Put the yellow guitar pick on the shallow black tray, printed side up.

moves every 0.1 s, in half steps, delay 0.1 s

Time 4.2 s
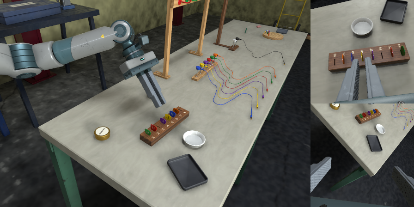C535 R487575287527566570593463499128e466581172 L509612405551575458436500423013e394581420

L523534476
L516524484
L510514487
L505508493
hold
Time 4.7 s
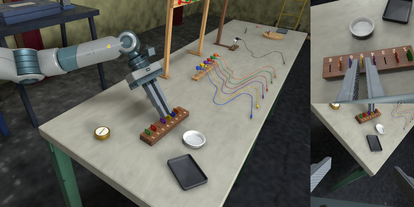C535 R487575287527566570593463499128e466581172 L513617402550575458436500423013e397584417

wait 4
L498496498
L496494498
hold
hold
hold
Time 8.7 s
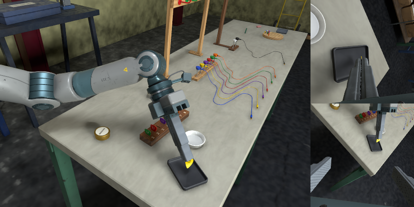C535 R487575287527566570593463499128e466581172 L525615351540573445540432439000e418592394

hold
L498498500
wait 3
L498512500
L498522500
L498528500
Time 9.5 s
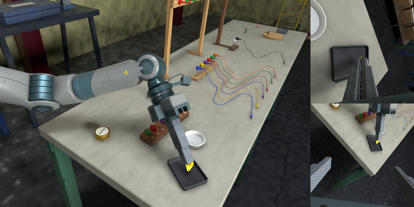C535 R487575287527566570593463499128e466581172 L526617351540573444543432441000e417594393

L498522500
L498514500502500500500
hold
hold
hold
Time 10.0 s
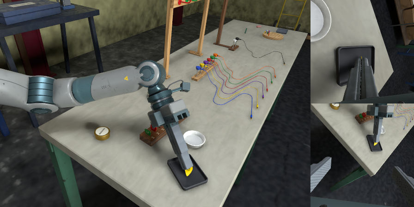C535 R487575287527566570593463499128e466581172 L526621351540574445543432440000e417595393

hold
hold
hold
L498498502
hold
hold
L498498500500500500510
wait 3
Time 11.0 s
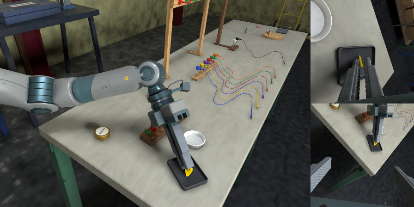C535 R487575287527566570593463499128e466581172 L526621351540574445543432440010e417594393

L496498502
L493498505
L491498511
L488496515
L486488517
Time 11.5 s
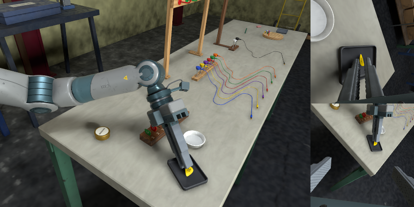C535 R487575287527566570593463499128e466581172 L525621352540574445543432440010e416595394

L484476518
L481462522
L477448528
L479452526
L486466517
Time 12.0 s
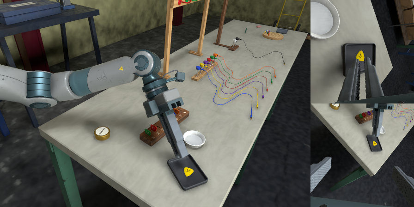C535 R487575287527566570593463499128e466581172 L521615357540574445543432440010e414593397

L493486507
hold
hold
hold
L486468513498500500540e504492504
L477438528500500500540e500480516
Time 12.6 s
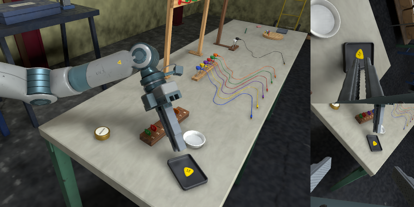C535 R487575287527566570593463499128e466581172 L520612358539574445543432440014e413591399

L469410543500500500540
L465406544500500500514
L469416541
L474434529
L486458518
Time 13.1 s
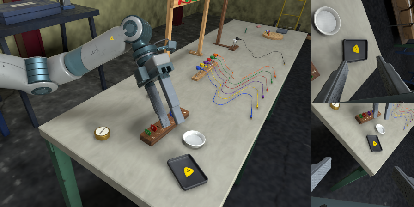C535 R487575287527566570593463499128e466580171 L514595366540573445543432440060e412586405

L491480507
hold
hold
hold
hold
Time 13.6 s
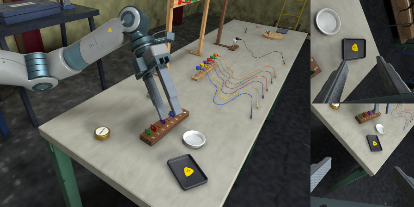C535 R487575287527566570593463499128e466580171 L513592368540573445543432440060e411583407

hold
hold
hold
hold
hold
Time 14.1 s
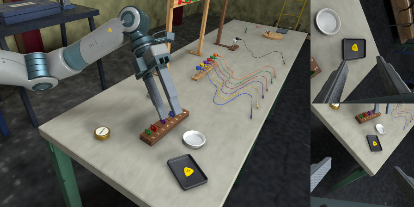C535 R487575287527566570593463499128e466580171 L513592368540573445543432440060e411583407

done
